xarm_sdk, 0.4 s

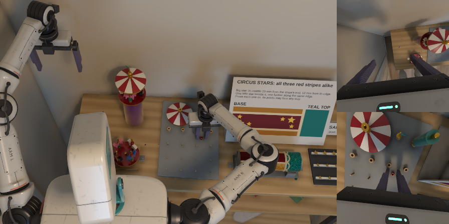R 499 -313 23, 0 0 -100, 9 -100 0, 26. L 559 215 398, 0 0 -100, 0 -100 0, 128. Base. Camera -253 -147 1483, 51 -1 -86, 2 -100 3
right.set_servo_cartesian([499.0, -312.9, 22.7, 180.0, 0.1, 5.1])
right.set_gripper_position(173)
left.set_servo_cartesian([559.5, 214.9, 398.0, -180.0, -0.1, 0.0])
left.set_gripper_position(850)
base.move(0.0, 0.0, 0.0)

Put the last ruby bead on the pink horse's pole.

right.set_servo_cartesian([499.0, -312.9, 22.7, 180.0, 0.0, 5.1])
right.set_gripper_position(0)
base.move(-0.2, 0.1, 0.0)
